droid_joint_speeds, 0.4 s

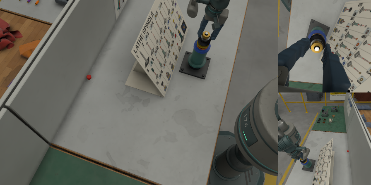R joints 57 34 116 12 26 35, 323 -412 255, 12 -2 -99, 97 -22 12, 44. Torso joints 344. Base. Camera 591 341 1116, 0 -46 -89, -100 -2 1

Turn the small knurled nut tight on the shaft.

[0.01, 0.03, -0.07, 0.03, 0.30, -2.15, 0.52, 0.000, 0.000, 0.000, 0.000]
